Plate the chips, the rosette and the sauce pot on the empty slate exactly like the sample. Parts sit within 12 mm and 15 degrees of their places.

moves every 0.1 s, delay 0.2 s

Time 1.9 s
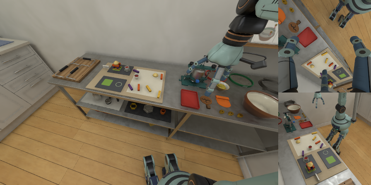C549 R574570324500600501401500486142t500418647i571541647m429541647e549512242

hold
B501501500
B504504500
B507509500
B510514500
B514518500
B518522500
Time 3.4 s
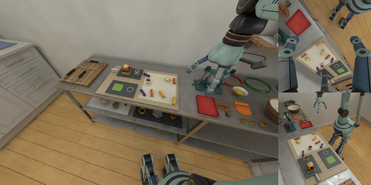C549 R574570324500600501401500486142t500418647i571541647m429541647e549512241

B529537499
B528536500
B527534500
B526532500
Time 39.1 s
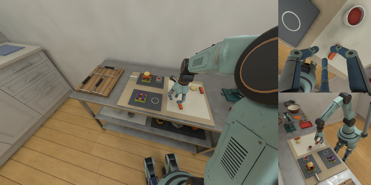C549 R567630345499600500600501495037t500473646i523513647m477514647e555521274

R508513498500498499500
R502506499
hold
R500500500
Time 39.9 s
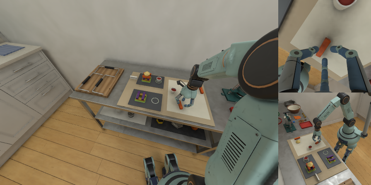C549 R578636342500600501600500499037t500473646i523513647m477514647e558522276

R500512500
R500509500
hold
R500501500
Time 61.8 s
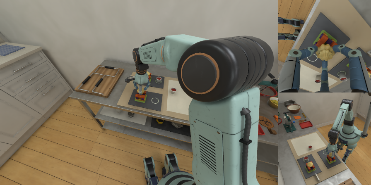C549 R507623359500600500512500599046t500470647i528517647m473516646e537530285

hold
hold
R500501500t500502499i497498499m502499499
Rt500499500i499500500m501500500
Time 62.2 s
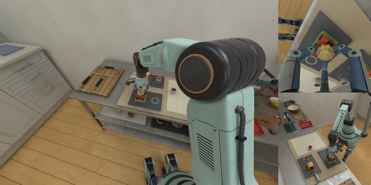C549 R507627359500600500512500599046t500470647i528517647m473516646e536531286

Rt500498500i502501500m498501500
Rt500496500i504502500m496502500
Rt500492500i507503500m494504500
Ri507503500m493504500
Rt500496499i507503500m494503500
Rt500500499m495502500
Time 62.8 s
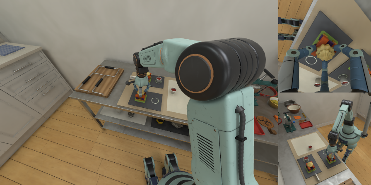C549 R507627359500600500512500599056t500464647i532519646m469518646e536531286

R500496500i504502500
R500488500i501500500
R503477501i496498500m502499500
R509466503m503499500
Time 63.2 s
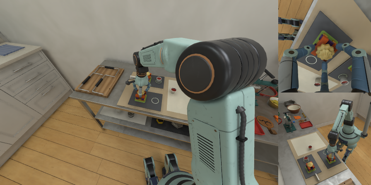C549 R507626359500600500512500599065t500462646i537521646m464520646e536530286

R522469505500501500500
R536486509m502499500
R544501511
R546509512500501500500
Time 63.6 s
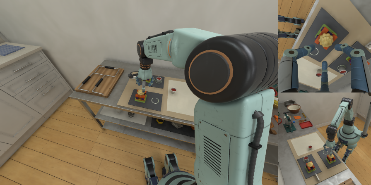C549 R514614361500600500513500599061t500462646i534519646m466519646e539527283

R547511511
R547512511
R547512511500501499500
R546512512
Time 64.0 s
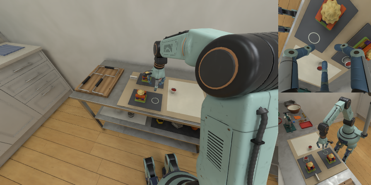C549 R534617366499600500513500599060t500462646i533519646m467519646e545528284

R546512511500501500500
R547512511500501500500
R546513511
R542516510500501499500
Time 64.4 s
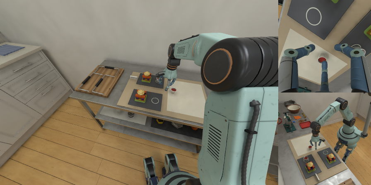C549 R557623371499600500515500599060t500462646i533519646m467519646e553532291

R532518507
R518518504
R506514502
hold
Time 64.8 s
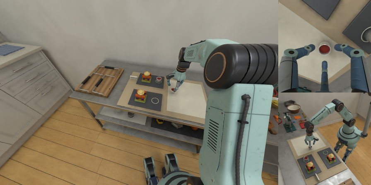C549 R571630374500600499516501599060t500462646i533519646m467519646e558536295

R500501500
hold
hold
R500508500t500502500i497498500m503498500
R501516500t500503499i496497499m504497499
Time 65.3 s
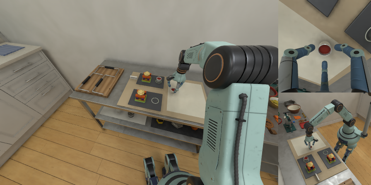C549 R572632375500600500516500599060t500462646i533519646m467519646e559537296

R501517500t500502500i498499500m502499500
R500514500t500500501i501500500m499501500
R500509500t500499501
R500503500
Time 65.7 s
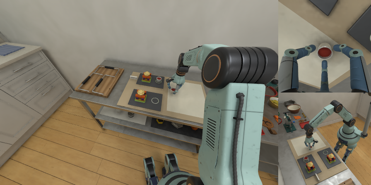C549 R572638375500600500516500599054t500464646i530517646m470517646e559538298

hold
hold
Rt500506500i495498501m504497501
Rt500512500i490495501m510494501
Rt500512500i490495500m510494500
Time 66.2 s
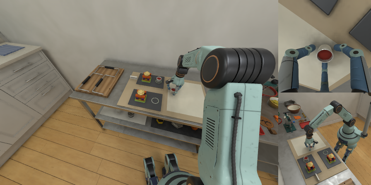C549 R572640375500600500516500599057t500464647i532518646m468518646e559539299

Rt500502500i495497500m505497500
Rt500503499i495497498m504498498
Rt500502498i496497498m502499498
R500499500t500506498i495496498m504498498
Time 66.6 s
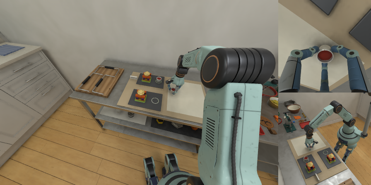C549 R572640375500600500516500599039t500473647i525515647m476514647e559539299

R500491500
R498482499
R487476493t500504499
R474475485i495496498m504497499
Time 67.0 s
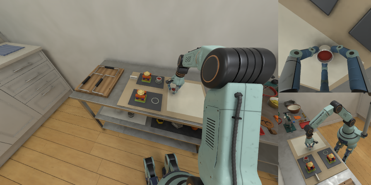C549 R572638375500600500516500599038t500474646i524514647m476514646e559539298

R464483479t500505499i494496498m505497499
R458492476
R455497475
R456498475
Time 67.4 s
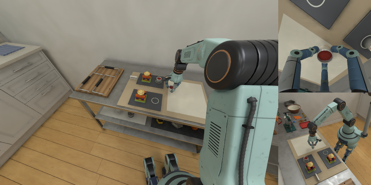C549 R562629369500600500516500599038t500474646i524514647m477513646e555532291

R456499475i494495498
R459500476
R470503483
R483506490
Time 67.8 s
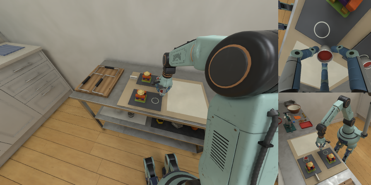C549 R542628358501600500516500599038t500474647i524514647m477513647e549526282

R492505496
hold
hold
hold
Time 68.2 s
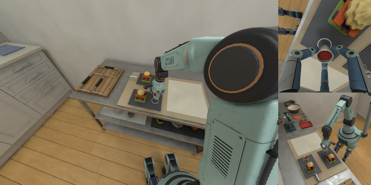C549 R533630353500600500516500599038t500474647i524514647m477513647e546524279

hold
R500509499
R499518498
R499519499
R499515500
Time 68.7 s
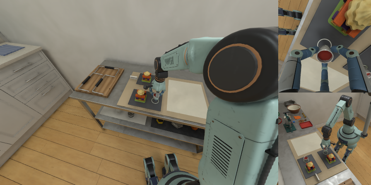C549 R533632352500600500516500599038t500474647i524514647m477513647e546525280

R500509500
hold
hold
Rt500503499i497498499m502498499
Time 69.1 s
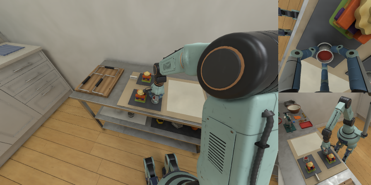C549 R533638352500600499516501599038t500474647i524514647m477513647e545527283

Rt500499500i499500500m500499500
Rt500498500i502501500m498501500
Rt500496500i504502500m496502500
Rt500489500i509505500m491506500
Rt500489500i509505500m491506500
Ri506504500m493504500
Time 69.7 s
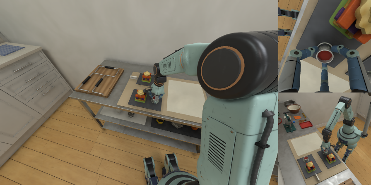C549 R533638352500600499516501599042t500472647i526515647m475514647e545527283

hold
hold
hold
R500496500
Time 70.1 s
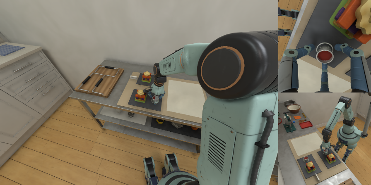C549 R533638352500600500516500599062t500461647i534520647m466519647e545527283

R500490500
R500479499
R500468498
R501461495
